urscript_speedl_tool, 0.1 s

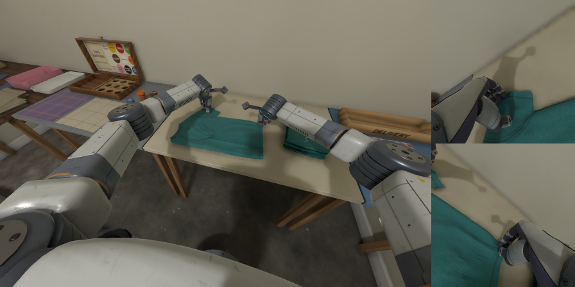R 227 482 572, 3 99 11, 23 -11 97, 0, tips 15 44 122, 20 56 125, 4 58 125, -12 52 122, -28 53 109. L -41 486 705, 0 100 3, -6 3 -100, 42, tips 15 -18 124, 21 -75 126, 4 -75 125, -12 -76 122, -28 -78 110. Base. Camera 512, 0 75 67, 100 0 0

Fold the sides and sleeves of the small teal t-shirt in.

speedl(in_tool([0.000, 0.000, 0.000, 0.00, 0.00, 0.00]), a=5) # right
rq_move(255) # right
set_thumb([0.000, 0.000, 0.000]) # right
set_index([0.000, 0.000, 0.000]) # right
set_middle([0.000, 0.000, 0.000]) # right
set_ring([0.000, 0.000, 0.000]) # right
set_little([0.000, 0.000, 0.000]) # right
speedl(in_tool([0.000, 0.000, 0.004, 0.00, 0.00, 0.00]), a=5) # left
rq_move(143) # left
set_thumb([0.000, 0.000, 0.000]) # left
set_index([0.000, 0.000, 0.000]) # left
set_middle([0.000, 0.000, 0.000]) # left
set_ring([0.000, 0.000, 0.000]) # left
set_little([0.000, 0.000, 0.000]) # left
set_base([0.000, 0.000, 0.00])
